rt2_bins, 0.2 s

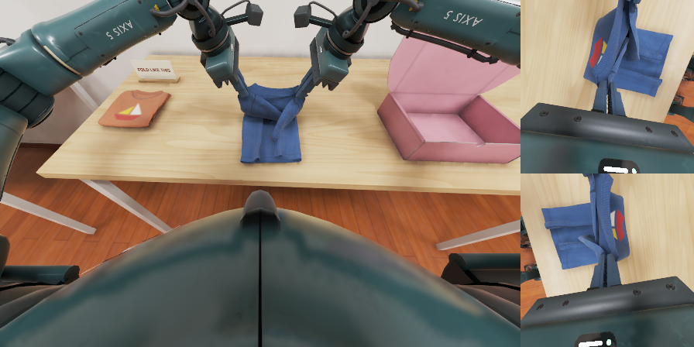R 522 -104 927, 28 34 -90, 96 0 29, 3. L 529 43 927, 27 -33 -90, -96 -1 -28, 4. Base. Head 0 55. Camera 101 0 1167, 57 0 -82, 0 -100 0

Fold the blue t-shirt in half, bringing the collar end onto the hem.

0 120 128 122 128 119 128 253 120 128 122 128 119 128 241 128 128 128 128 128
